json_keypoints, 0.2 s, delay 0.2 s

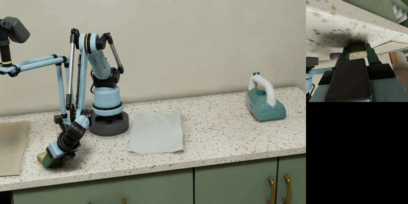R 32 -333 24, -68 13 -72, -19 -98 0, 53. Camera 1200 -1375 844, -54 75 -38, 82 57 -4
{"arm": {"points": [114.1, -347.8, 110.4, 38.8, -296.5, 24.1, 25.1, -368.7, 24.5]}}

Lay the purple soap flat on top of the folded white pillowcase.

{"arm": {"points": [114.4, -346.7, 115.3, 38.8, -301.1, 28.2, 25.6, -362.1, 30.2]}}
